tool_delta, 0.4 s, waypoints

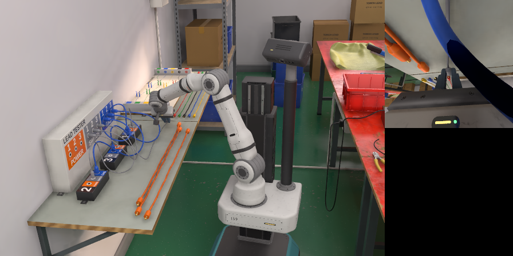R -180 863 2062, 13 76 63, -98 0 21, 11. Base. Camera 897, -2 41 91, 100 5 0

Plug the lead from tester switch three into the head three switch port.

R463506364498520528489 B500500500
